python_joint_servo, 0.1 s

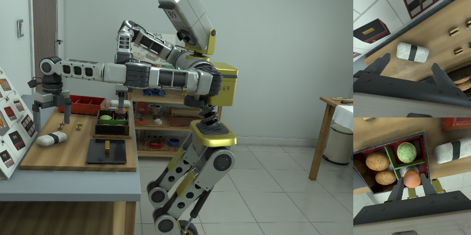R joints 115 8 -110 103 -68 70 90, 358 27 95, 0 0 -100, -6 -100 0, 44. L joints 97 23 -101 46 -80 89 -23, 604 225 92, 0 0 -100, -72 -69 0, 110. Torso joints 369. Base. Camera 439 1413 537, -22 -92 -32, -98 20 10
right.servo_j([2.012, 0.141, -1.918, 1.794, -1.181, 1.222, 1.564])
right.gripper.move(0.044)
left.servo_j([1.692, 0.395, -1.757, 0.804, -1.390, 1.548, -0.407])
left.gripper.move(0.110)
torso.move(0.369)
base.move(0.000, 0.000, 0.000)

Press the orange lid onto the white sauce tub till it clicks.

right.servo_j([2.012, 0.140, -1.916, 1.791, -1.180, 1.225, 1.558])
right.gripper.move(0.034)
